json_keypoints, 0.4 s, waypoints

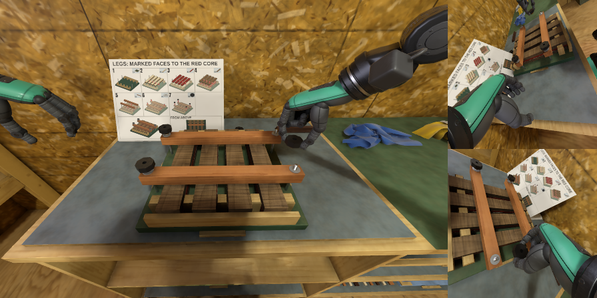R 475 -162 543, 1 -1 -100, 69 72 0, 18, tips 15 23 125, 16 68 126, 7 45 63, -10 43 56, -22 41 51. L 474 390 558, 0 0 -100, -44 90 0, 55, tips 15 -12 124, 21 -82 126, 4 -81 125, -13 -82 122, -28 -84 109. Base. Head 0 26. Camera 190 0 742, 78 0 -63, 0 -100 0
{"right": {"points": [473.9, -161.1, 662.9, 461.6, -176.1, 542.9, 488.2, -148.6, 542.8], "thumb": [15.2, 23.2, 124.5], "index": [15.7, 67.9, 125.6], "middle": [6.8, 45.2, 62.6], "ring": [-10.0, 43.4, 55.8], "little": [-21.7, 41.4, 51.1]}, "left": {"points": [474.4, 390.5, 677.8, 457.7, 423.8, 557.7, 490.7, 356.7, 557.8], "thumb": [15.1, -11.8, 124.2], "index": [21.4, -81.8, 125.6], "middle": [3.9, -81.5, 125.3], "ring": [-12.7, -82.0, 122.0], "little": [-27.9, -83.8, 109.1]}, "base": [0.0, 0.0, 0.000], "head": [0.000, 0.452]}

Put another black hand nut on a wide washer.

{"right": {"points": [439.6, -161.7, 660.1, 431.0, -171.1, 540.2, 446.9, -154.7, 540.0], "thumb": [16.2, 37.3, 121.5], "index": [17.5, 53.2, 121.6], "middle": [6.8, 45.2, 62.5], "ring": [-10.2, 43.7, 55.5], "little": [-21.4, 41.4, 51.1]}, "left": {"points": [474.2, 390.4, 678.0, 457.7, 423.7, 558.0, 490.5, 356.8, 558.0], "thumb": [15.1, -12.1, 124.2], "index": [21.4, -82.0, 125.6], "middle": [3.8, -82.2, 125.1], "ring": [-12.8, -82.5, 122.0], "little": [-27.8, -84.0, 109.1]}}
